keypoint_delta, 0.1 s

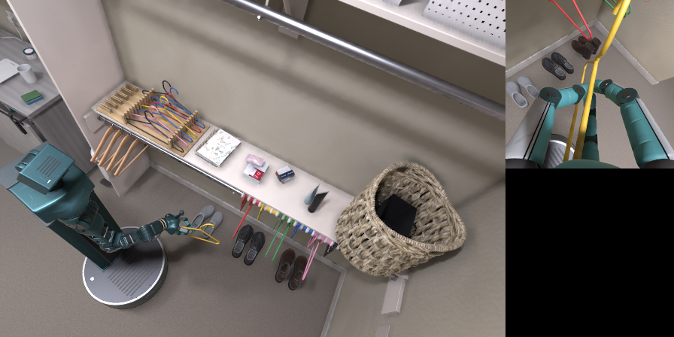R -130 1430 524, 76 65 3, -7 12 -99, 3, tips 0 -5 150, 9 5 155, -11 6 154. Base. Camera 2320, 11 83 54, 99 -14 0

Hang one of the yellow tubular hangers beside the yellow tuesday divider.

R500500500499499496500498505t500501500i499499499m500500499 B506500500
